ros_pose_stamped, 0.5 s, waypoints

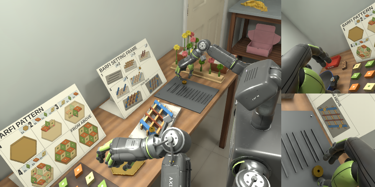R 386 -591 59, -1 -1 -100, 96 29 -1, 37, tips 15 21 124, 24 73 125, 7 73 126, -10 40 66, -21 39 59. L 437 294 302, 46 9 -88, -87 -14 -47, 60, tips 15 -10 124, 24 -85 126, 6 -84 125, -10 -40 66, -22 -39 60. Base. Camera 158 746 932, 29 -75 -59, -95 -32 -7
right_pose: {position: {x: 0.3855, y: -0.5913, z: 0.0585}, orientation: {x: -0.596, y: -0.803, z: 0.006, w: 0.001}}
right_gripper: {position: 0.0373}
right_thumb: {thumb_x: 0.0152, thumb_y: 0.0208, thumb_z: 0.1244}
right_index: {index_x: 0.0240, index_y: 0.0729, index_z: 0.1251}
right_middle: {middle_x: 0.0067, middle_y: 0.0732, middle_z: 0.1255}
right_ring: {ring_x: -0.0097, ring_y: 0.0399, ring_z: 0.0658}
right_little: {little_x: -0.0213, little_y: 0.0390, little_z: 0.0594}
left_pose: {position: {x: 0.4366, y: 0.2943, z: 0.3020}, orientation: {x: -0.738, y: 0.630, z: -0.150, w: 0.190}}
left_gripper: {position: 0.0600}
left_thumb: {thumb_x: 0.0151, thumb_y: -0.0095, thumb_z: 0.1244}
left_index: {index_x: 0.0238, index_y: -0.0847, index_z: 0.1256}
left_middle: {middle_x: 0.0061, middle_y: -0.0842, middle_z: 0.1254}
left_ring: {ring_x: -0.0099, ring_y: -0.0403, ring_z: 0.0665}
left_little: {little_x: -0.0216, little_y: -0.0389, little_z: 0.0602}
base: {forward: 0.0000, left: 0.0000, turn_left: 0.000}

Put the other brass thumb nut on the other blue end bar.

right_pose: {position: {x: 0.3864, y: -0.5897, z: 0.0513}, orientation: {x: -0.596, y: -0.803, z: 0.006, w: 0.000}}
right_gripper: {position: 0.0372}
right_thumb: {thumb_x: 0.0144, thumb_y: 0.0209, thumb_z: 0.1244}
right_index: {index_x: 0.0240, index_y: 0.0728, index_z: 0.1251}
right_middle: {middle_x: 0.0067, middle_y: 0.0741, middle_z: 0.1254}
right_ring: {ring_x: -0.0097, ring_y: 0.0398, ring_z: 0.0657}
right_little: {little_x: -0.0212, little_y: 0.0391, little_z: 0.0589}
left_pose: {position: {x: 0.4367, y: 0.2944, z: 0.3021}, orientation: {x: -0.738, y: 0.629, z: -0.150, w: 0.190}}
left_gripper: {position: 0.0598}
left_thumb: {thumb_x: 0.0152, thumb_y: -0.0094, thumb_z: 0.1244}
left_index: {index_x: 0.0237, index_y: -0.0847, index_z: 0.1256}
left_middle: {middle_x: 0.0059, middle_y: -0.0849, middle_z: 0.1254}
left_ring: {ring_x: -0.0100, ring_y: -0.0403, ring_z: 0.0660}
left_little: {little_x: -0.0214, little_y: -0.0389, little_z: 0.0603}
